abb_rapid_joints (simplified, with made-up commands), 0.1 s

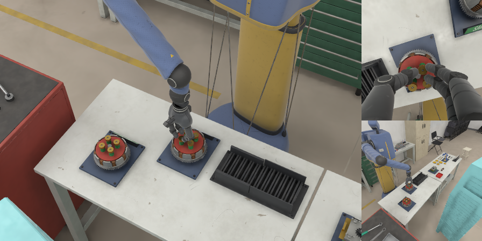R joints 96 6 -125 100 -55 0 -77, 655 88 133, 0 0 -100, -17 -98 1, 14, tips 0 -19 177, 15 18 178, -15 17 178. Torso joints 900. Base. Camera 1534 888 1749, -46 -41 -79, -65 76 -3
MoveAbsJ [95.5,5.6,-125.0,100.2,-55.5,-0.3,-77.2], v10, fine, tool0;
g_MoveTo 14.2;
Set_thumb [0.0,-19.0,176.8];
Set_index [15.2,17.8,178.3];
Set_middle [-15.2,17.4,177.9];
Set_torso [899.7];
Set_base [0.0,0.0,0.0];

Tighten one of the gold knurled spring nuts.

MoveAbsJ [95.5,5.6,-125.1,100.3,-55.4,-0.4,-77.5], v10, fine, tool0;
g_MoveTo 14.3;
Set_thumb [0.0,-18.6,176.9];
Set_index [15.2,18.2,178.3];
Set_middle [-15.2,18.2,178.3];
